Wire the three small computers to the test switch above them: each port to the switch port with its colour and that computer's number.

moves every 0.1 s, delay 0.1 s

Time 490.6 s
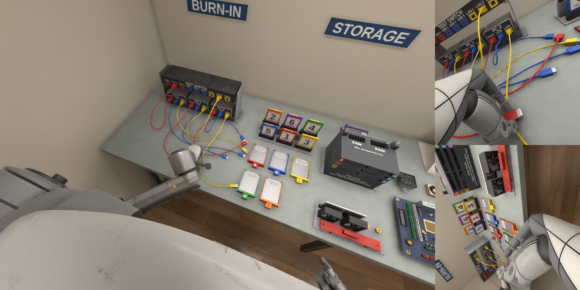C555 R566632252457468585522587544009t516533635i516568635m507547580r489544571e536592129 L477678353509600500494500400007t516467634i517434635m507453571r489455562e401630273 E522555

Lt500501500i500499500
hold
Lt500502500i500497500
Lt500503500i500497500
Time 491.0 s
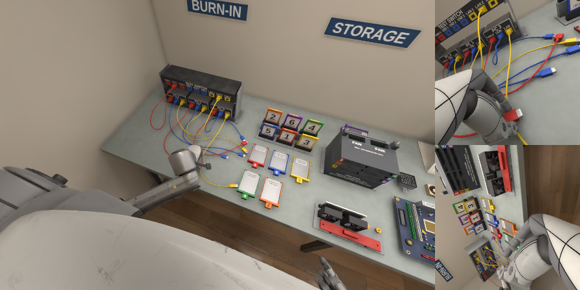C555 R566632252457468585522587544009t516533635i516568635m507547580r489544571e537592129 L477678352509600500494500400009t515468634i517433635m507453572r489455563e401630273 E522555

Lm500500501r500500501
Li500497500m500500502r500501504
Lt500501500i499497500m500499504r500501506
Lm499499504r500501506
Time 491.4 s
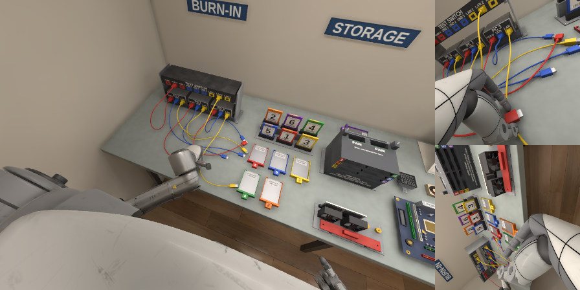C555 R566632252457468585522587544009t516533635i516568635m507547580r489544571e537592129 L477678352509600500494500400014t515471634i517429635m507453573r489456565e401630273 E522555

Lm499499504r500500504
L500499500r500500503
Lm500500502
L499497500m500500502
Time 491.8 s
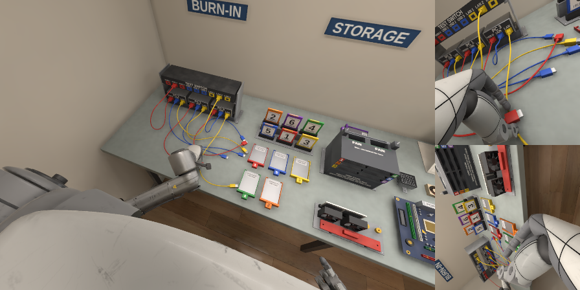C555 R566632252457468585522587544009t516533635i516568635m507547580r489544571e537592129 L477678352509600500494500400016t515471634i516427635m506452577r489456571e401630273 E522555

L497495500
L493496500m500500502
L490497501m500501501
L490499501m500501501e489495501
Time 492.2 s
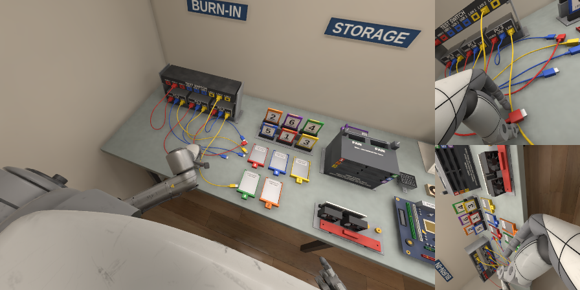C555 R566632252457468585522587544009t516533635i516568635m507547580r489544571e536592129 L475677352509600500494500400016t515471634i516427635m507452579r489456571e400630273 E522555

L491500501
L495500500
hold
hold
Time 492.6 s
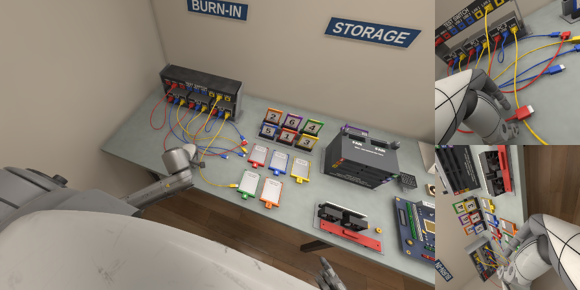C555 R566632252457468585522587544009t516533635i516568635m507547580r489544571e537592128 L472677353509600500494500400015t515471634i516427635m507453580r489456571e397628273 E522555

L500502500t500499500
L500504500500501501500
L500503499t500494499i500505499m500500499r500500498
L500502499500500501500t500498500i500502500m500500501r501500500
Li500500501m500500501
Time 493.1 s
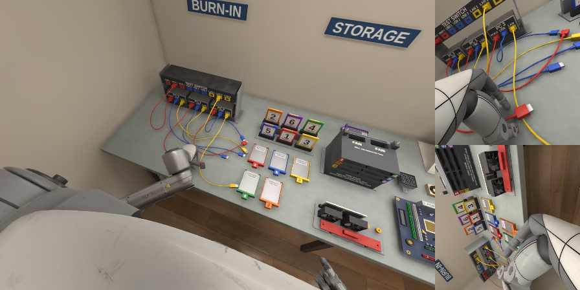C555 R566632252457468585522587544009t516533635i516568635m507547580r489544571e537592129 L472678353508600500493500400013t515470634i516428635m507453580r489456571e396628273 E522555

L501500500t500497499i501503499m500500499r500500499
Lt500501500i500501500m500499500r499500500
Lt500499500i500503500
Lt500496499i500505499m500500498r500500499
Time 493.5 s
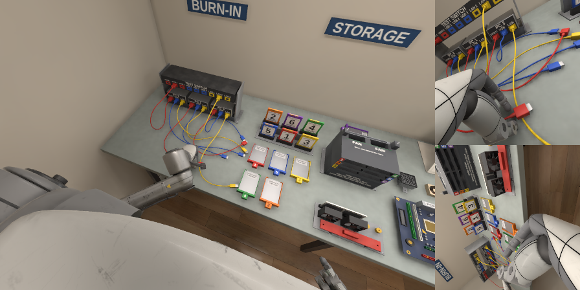C555 R566632252457468585522587544009t516533635i516568635m507547580r489544571e537592129 L472678353507600500493500400010t516467633i517430635m507453579r489456570e397628273 E522555

Lt500501501i500499501m500500501r500500501
Lt500501500i499500500m500500501
L501500500t500497499i500504499m500500499r500500499
Lt500499500i500502500m500500501r500500501
Lt500498501i500503501m500500501
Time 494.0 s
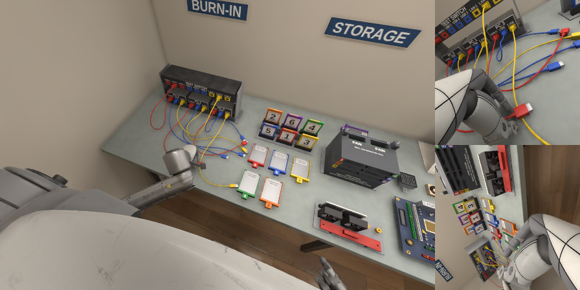C555 R566632252457468585522587544009t516533635i516568635m507547580r489544571e537592129 L472678353507600500493500400008t516466633i517432635m507453579r489456571e397628273 E522555

Lr500500501
Lt500497501i500505500
Lt501496500i501506500
Lt501495500i501506500
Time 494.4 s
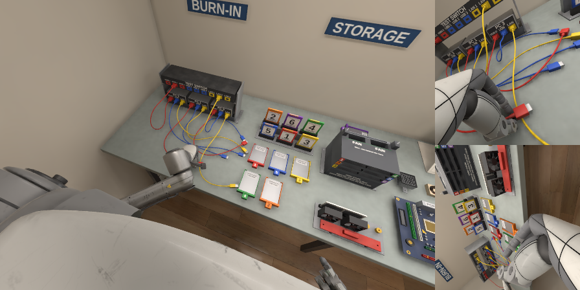C555 R566632252457468585522587544009t516533635i516568635m507547580r489544571e537592129 L472678353507600500493500400004t516464634i517436636m507453580r489456572e397628273 E522555

Lt501495500i501506500
Lt500499500
Lt500496498i501506497m500500499r500500499
Lt501491497i502510496m500500496r500500497
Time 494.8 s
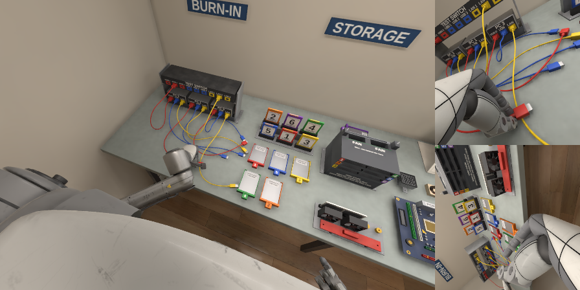C555 R566632252457468585522587544009t516533635i516568635m507547580r489544571e537592129 L472678353507600500493500400000t516461635i518440637m507453580r489456571e397628273 E522555

Lt501488496r500500497
Lt501489497i501510497m500500496r500500497
Lt501490497m500500497r500500497
Lt501490497m500500497r500500497
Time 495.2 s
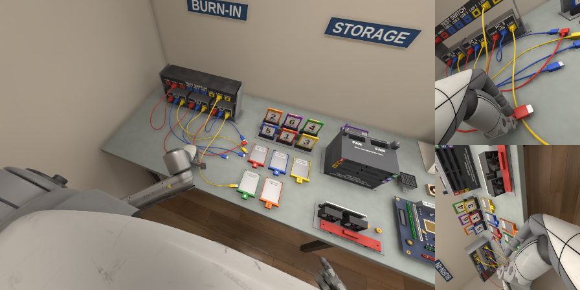C555 R566632252457468585522587544009t516533635i516568635m507547580r489544571e537592129 L472678353507600500493500400000t517461634i518441636m507453576r489456568e397628273 E522555

Lt501489497i502511496m500500497r500500497
hold
Lt501489497m500500497r500499497
Lt501486496i502513495m500500497r500499497
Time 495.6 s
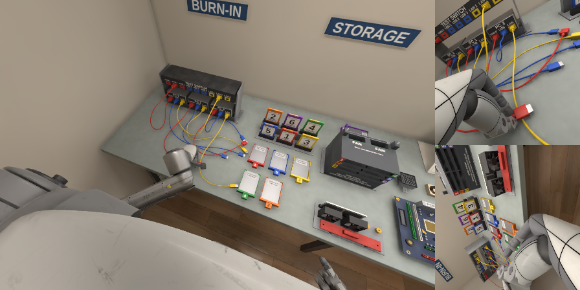C555 R566632252457468585522587544009t516533635i516568635m507547580r489544571e537592129 L472678353507600500493500400000t517461635i518442636m507453572r489456565e397628273 E522555

Lt502479492i503520491
Lt502476491i504523490m500499498r500499498
L500498500t503476490m500499498
L500496500t502477491r500498499
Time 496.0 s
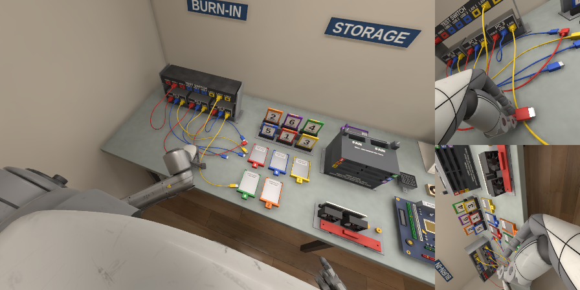C555 R566632252457468585522587544009t516533635i516568635m507547580r489544571e537592129 L472678353507600500493500400000t517460634i523443636m507452569r489455561e397628273 E522555

L500493500t503476491i502523489
L500490499t503476491
L500488499t502476491
L500487500t502476490
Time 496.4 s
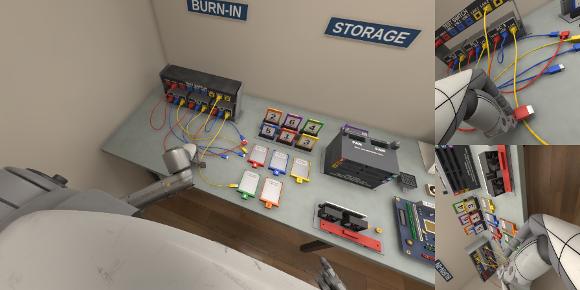C555 R566632252457468585522587544009t516533635i516568635m507547580r489544571e537592129 L472676353507600500493500400000t517460634i518443636m507452568r489453560e397628274 E522555

L500491500t503476490
L500497500t503476490
Lt503476490
Lt503476490
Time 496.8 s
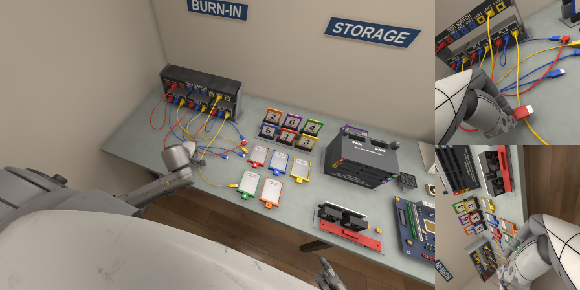C555 R566632252457468585522587544009t516533635i516568635m507547580r489544571e537592129 L472672353507600500493500400000t517461634i518443636m507452568r489453560e396627274 E522555

L499498500t503476491
L493493502500499500500t503476491
L486486505499497499500t503476491
L478480507498495499500t503476490
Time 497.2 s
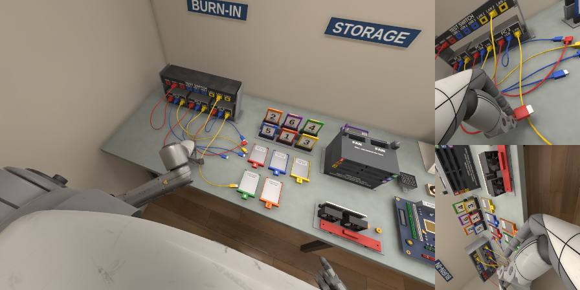C555 R566632252457468585522587544009t516533635i516568635m507547580r489544571e536592129 L470670353508600500495500400000t517461634i518443636m507452568r489453560e395627274 E522555

L472475509499493499500t503476490e482487503
L468473511499492498500t503476490
L466472513498491497500t503476491
L465473515498490498500t503476491
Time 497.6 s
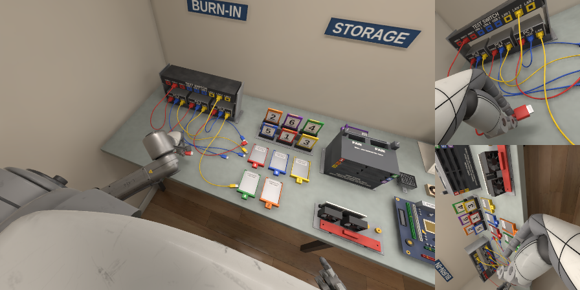C555 R566632252457468585522587544009t516533635i516568635m507547580r489544571e537592129 L457659358511599498506498400000t517461634i518443636m507452568r489453560e388622275 E522555

L464475517499489498500t503476491
L463478520499487498500t503476490e487488506
L463481521498485498500t503476490e490490508
L463483523499484498500t503476490e494493509
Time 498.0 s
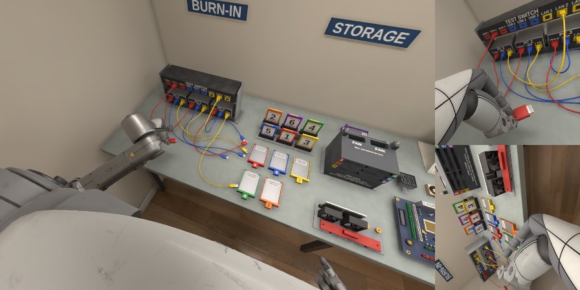C555 R566632252457468585522587544009t516533635i516568635m507547580r489544571e537592129 L441649366516599498524495403000t517461634i518443636m507452568r489453560e382616277 E522555

L463485525499484498500t503476491e497494509
L464487527499484498500t503476491e500495513
L467488529500483498500t503476491e502496517
L471490532500483499500t503476490e507499522
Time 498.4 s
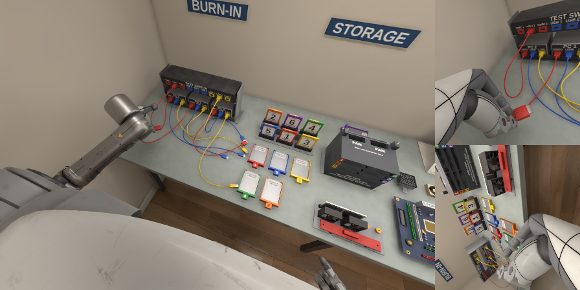C555 R566632252457468585522587544009t516533635i516568635m507547580r489544571e537592129 L425643378520598501546491412000t517461634i518443636m507452568r489453560e380613281 E522555

L476491535500483499500t503476490e512500527
L483493535500482498500t503476490e516500530
L490495535500482498500t503476491
L495496536500482499500t503476491
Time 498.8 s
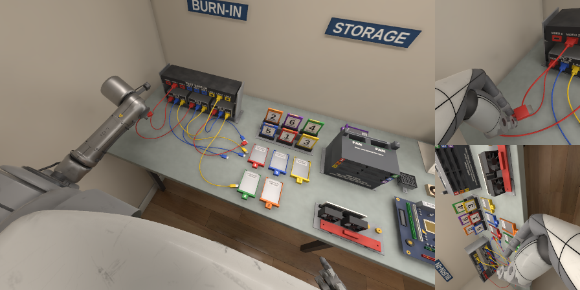C555 R566632252457469585522587544009t516533635i516568635m507547580r489544571e537592128 L416640393523597505568488427000t517461634i518443636m507452568r489453560e384613292 E522555

L498497536500482499500t503476491
L502499537500482499500t503476490
L506501538500482499500t503476490
L509502539500484500500t503476490
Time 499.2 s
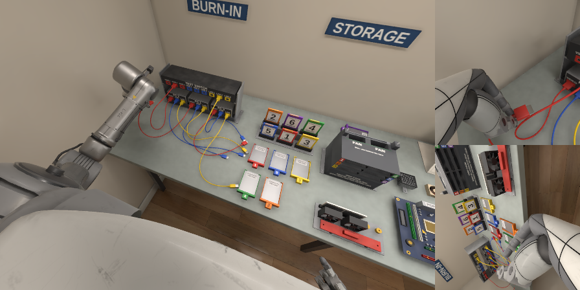C555 R566632252457469585522587544009t516533635i516568635m507547580r489544571e537592128 L414639410524596511584485449000t517461634i518443636m507452568r489453560e396613308 E522555

L512503540501488500500t503476491e531488537
L514503538501491500500t503476491e528485534
L514503533501494500500t503476491
L513503527501496500500t503476490
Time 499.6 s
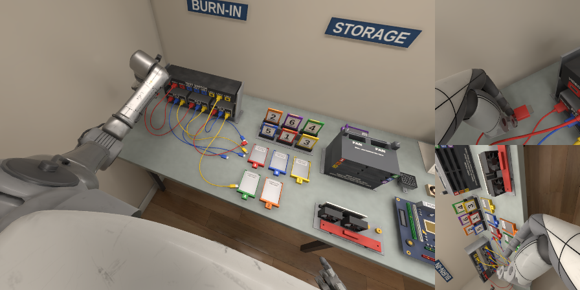C555 R566632252457469585522587543009t516533635i516568635m507547580r489544571e537592128 L419641427523596514592483464000t517461634i518443636m507452568r489453560e409607324 E522555

L512503522501497500500t503476490
L511502518501497500500t503476490
L509501513t503476491
L506500507t503476491
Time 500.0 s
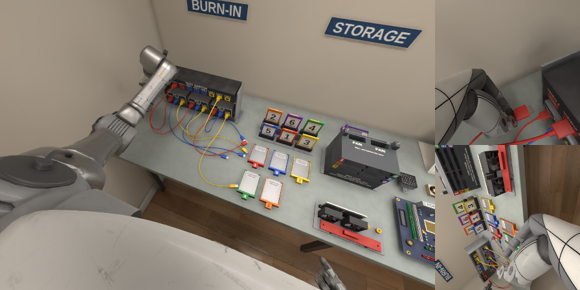C555 R566632252457469585522587544009t516533635i516568635m507547580r489544571e536592128 L423643437524596515593482469000t517461634i518443636m507452568r489453560e419602333 E522555

Lt503476491
Lt503476490
Lt503476490
Lt503476490
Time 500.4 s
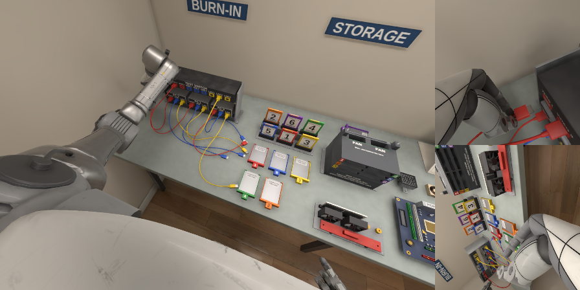C555 R566632252457469585522587544009t516533635i516568635m507547580r489544571e536592128 L424643438523596516593483469000t517461634i518443636m507452568r489453560e421601334 E522555

Lt503476491
Lt503476491
L501498498t503476491
Lt503476490
Lt503476490
Lt503476490
Lt503476491
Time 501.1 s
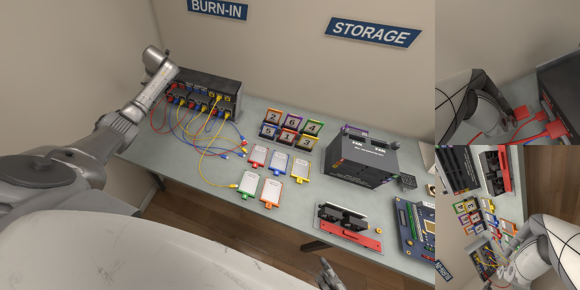C555 R566632252457469585522587544009t516533635i516568635m507547580r489544571e537592128 L424643438523596516593483469000t517461634i518443636m507452568r489453560e421601334 E522555

L502498502t503476491
L503498507t503476491
L504499510t503476490
L505499510501500501500t503476490
